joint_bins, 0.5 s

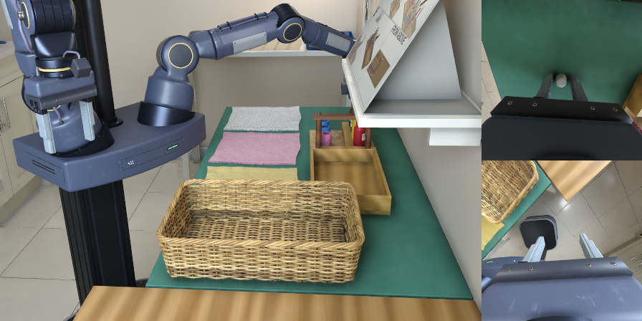R joints -56 12 -76 104 -8 66 -17, 376 -339 277, 0 0 -100, 1 -100 0, 70. L joints 56 62 -36 37 29 65 -42, 304 779 15, 4 4 -100, 57 -82 -1, 36. Torso joints 565. Base. Camera 1232 -805 611, -63 67 -39, 74 67 -4

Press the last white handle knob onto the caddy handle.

128 128 128 128 128 128 128 163 128 129 128 127 128 129 128 0 128 128 128 128
